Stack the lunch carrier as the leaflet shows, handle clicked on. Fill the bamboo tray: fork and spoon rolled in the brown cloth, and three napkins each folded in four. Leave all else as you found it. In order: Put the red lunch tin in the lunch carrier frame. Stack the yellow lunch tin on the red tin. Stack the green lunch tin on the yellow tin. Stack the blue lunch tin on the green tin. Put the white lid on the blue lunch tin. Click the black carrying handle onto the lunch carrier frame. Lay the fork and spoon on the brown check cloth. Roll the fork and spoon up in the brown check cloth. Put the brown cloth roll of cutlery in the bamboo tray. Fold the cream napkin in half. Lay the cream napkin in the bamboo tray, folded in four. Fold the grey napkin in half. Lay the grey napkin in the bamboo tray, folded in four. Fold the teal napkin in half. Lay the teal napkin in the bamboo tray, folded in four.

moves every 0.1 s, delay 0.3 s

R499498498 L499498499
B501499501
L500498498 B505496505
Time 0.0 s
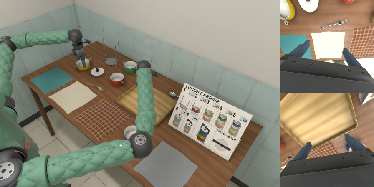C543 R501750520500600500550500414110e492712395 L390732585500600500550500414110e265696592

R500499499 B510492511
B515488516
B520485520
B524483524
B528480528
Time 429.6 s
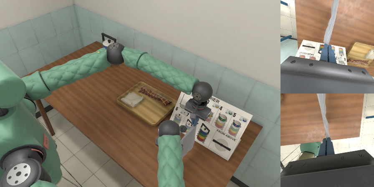C543 R527727391507599510579500438002e501681263 L561718429499600500426499567002e460662507

R499494498496502503500 L499500500
R498495499497502502500
R498497500 L499499501
hold
hold
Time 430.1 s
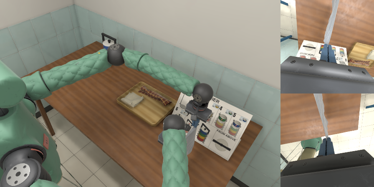C543 R527724389500600501574500433002e503679266 L562719428500600500426500567002e460663506

R498498500
hold
hold
hold
hold
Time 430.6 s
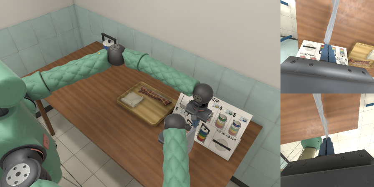C543 R527724389500600500574500433002e503679266 L562719428500600500426500567002e460663506

hold
hold
hold
hold
hold
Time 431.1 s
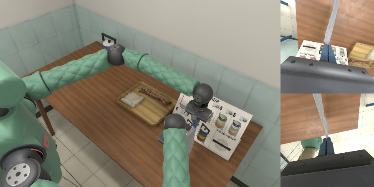C543 R527724389500600500574500433002e503679266 L562719428500600500426500567002e460663506

R496501502 L496501502
R494504504 L494504503
R492507506 L491507504
R490509508 L489509506
R487512510 L486512508
R485514511 L484514509
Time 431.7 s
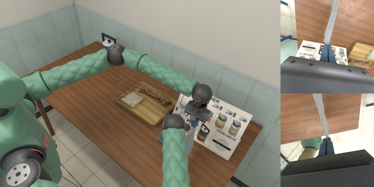C543 R526725390500600500574500433002e504680267 L560721429500600500426500567002e460664508

R484515511 L483515509e497509509
R484514511 L484515510
R484514511 L484514511
R484514511e507504512 L484514512
R484513512 L484514512
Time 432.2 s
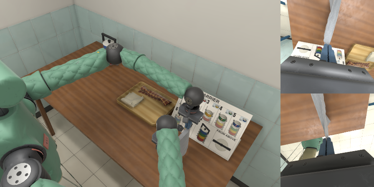C543 R519733396500600500574500433002e507683272 L553729434500600500426500567002e456667517

R484513512 L483513512
R484513513 L483513512
R484513513 L484513513
R483513514 L484513514e494510511
R483512514 L483513515e493510512
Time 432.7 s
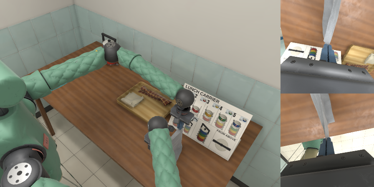C543 R511741401500600500574500433002e509684276 L546737439500600500426500567002e452670525

R484511514 L483511514e493509511
R483512514 L484511514
R483512514 L484511513
R484510514 L483511514
R483510514e508506518 L482511515
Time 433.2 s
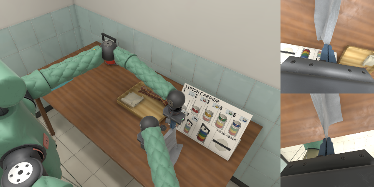C543 R502750410500600500574500433002e515689286 L536745447500600500426500567002e445674535

R483510515e508507521 L482510515
R482510515e508507521 L482509515
R482509515 L483508515
R482508515 L483508515
R482507515 L482508515e489507512
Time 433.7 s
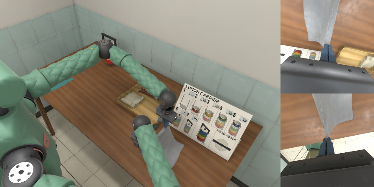C543 R494756418500600500574500433002e519692296 L528752455500600500426500567002e438677544

R482507516 L481508515e489504511
R482507516 L482507516
R481507516 L481506516
R482505516 L482505516
R482505516 L481505516
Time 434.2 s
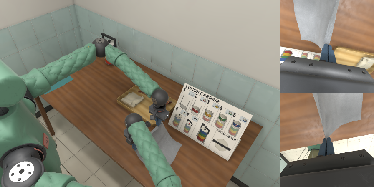C543 R486761425500600500574500433002e522694306 L519757463500600500426500567002e431678551

R482505516 L481504515
R483504514e504505521 L484503514
R486503511 L486503512
R489501508 L489502509
R492501506 L492502506
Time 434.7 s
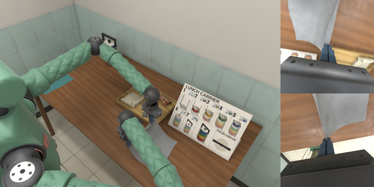C543 R475765434500600500574500433002e525699321 L509761472500600500426500567002e420680560

hold
R498499501 L498499500
hold
hold
L499498500
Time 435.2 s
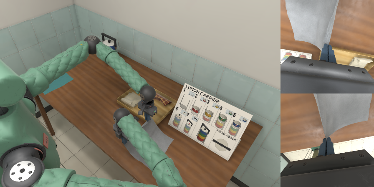C543 R471766438500600500574500433002e526700326 L505762476500600500426500567002e417681563

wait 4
R499499499
L500499499
R499499499
hold
hold
R499499500
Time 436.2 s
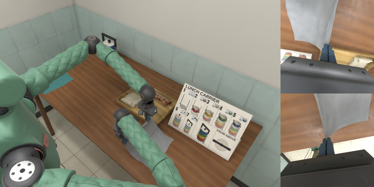C543 R471766438500600500574500433002e526700326 L505762476500600500426500567002e417681562

R500499500 L499499499
R502499498501500500500 L501499498500499501500
R504498496501499501500 L504499497501499501500
R506497495502499502500 L507499495502499502500
R509497494502499502500 L509500494503498503500
R512497492503498503500 L511500492503498503500e521499483
R514497491503497503500 L513501491504498503500
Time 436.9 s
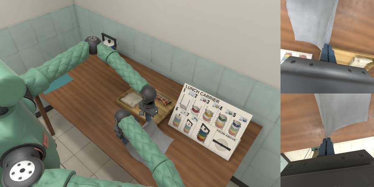C543 R473766437499600501574501433002e525700323 L506762475499600501425499567002e419681561

R514498490503498503500 L513501491504498504500
R514499491504499504500e493502476 L512501493504498504500
R513500491504499504500e493502475 L511503493504499504500
R512501492504499504500e493505477 L511504493505500504500
R512503492505500505500e492507476 L510505493505500504500
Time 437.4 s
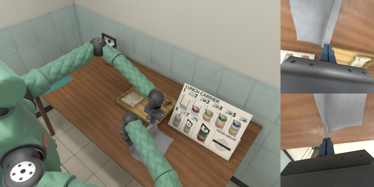C543 R480765432493600507577510436002e522700308 L514764471491599508423488563002e431679551

R513503492505500505500 L511504494504500505500
R512504492505500505500 L510505494504500505500
R512505493505500505500 L509505493505500505500
R510506492504500505500 L509506493505500504500
R510506492504500505500 L509507493504500504500
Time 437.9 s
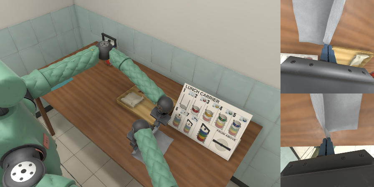C543 R488767427484598515576522439002e517702294 L520767467482597515424476561002e441680540

R510507493505500505500 L508508494504500504500
R510508493505500505500 L509508494504500505500
R510508492505500505500 L508508493505500505500
R509509492504500505500 L508509493505501504500
R508510493504500504500 L508510494504501504500e517511473
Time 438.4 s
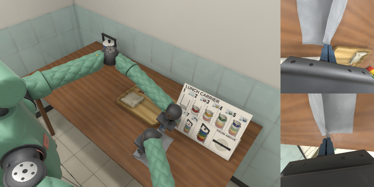C543 R495772423474594524573535441002e512706284 L526771463474594524427465559002e450683529

R508511494503500503500 L507510495503500503500e515511475
R508512494503500503500 L506512494503500502500e514513476
R506513494502500503500e497509498 L506513494502500502500e513516476
R506512494502501502500e497504498 L506510494502500502500
R504510496502501501500e497506498 L504508496502500501500
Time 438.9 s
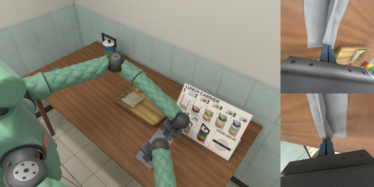C543 R500778419467589530570545444002e508710278 L531777459466589531430455556002e457687518

R503507497502500501500 L502507497501500501500
R502504498 L502504498501500501500
hold
R499500500 L499500500
hold
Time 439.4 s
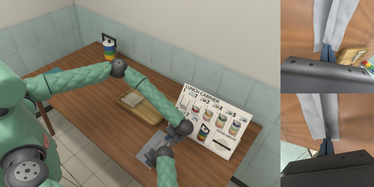C543 R503784416464587534568549446002e506711275 L534783456463587533432451554002e460690512

hold
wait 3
R498498501 L498498501
hold
hold
R499498501
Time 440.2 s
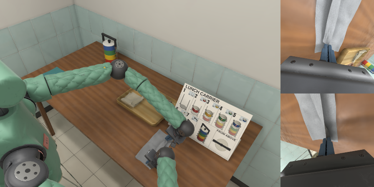C543 R504785416463587534568550446002e506712275 L535784456463587534432450554002e461690511

hold
hold
hold
R499499500500500500518 L499499501500500500518
hold
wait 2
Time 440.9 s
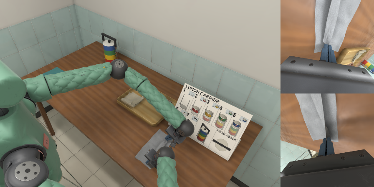C543 R504784416463587534568550446002e506712275 L534784456463587534432450554002e461690511

hold
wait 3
R500495499 L500494499499500499500
R502491497499500499500 L501490498
R503488496498500498500 L503487497498500498500
R504486494498500498500 L504485496497500497500
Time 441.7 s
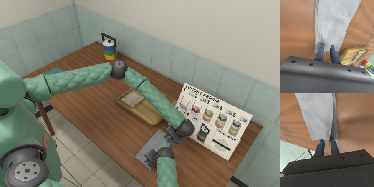C543 R504785416463587534568550446020e506712275 L535784456463587534432450554020e461690511

R506484493498498497500 L502483497497498496500
R507483493497497495500 L499484498497496495500
R507484493497495494500 L497486501497495494500
R506486494498494494500 L496487503496495493500
R506487494499494495500 L496488503496495493500e494497511
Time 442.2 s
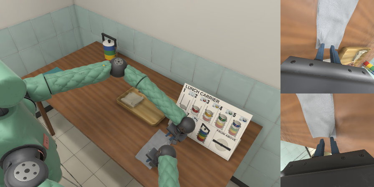C543 R506779413466589531570546445020e506709273 L536777455467589530430455555020e460688513

R506487494499494495500 L495489503496494493500
R506488494498493494500 L495488502497494493500
R505488495498493494500e504492505 L495488503497495493500
R505490495499493495500 L495489502496495494500
R506492495499493496503 L494491503496494494500
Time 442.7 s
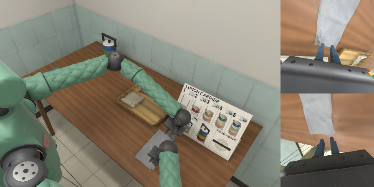C543 R511771409473593524581535453020e506704272 L535771456477595520418470549020e453683524

R507495496499493496500 L493493503497493495500
R507497497499492496500 L493495504498492496503
R507498497499492497500 L491497505499491497500
R507498497499492497500 L491497505499491498504
R506497497500492497500 L491497504499491498500e496501505
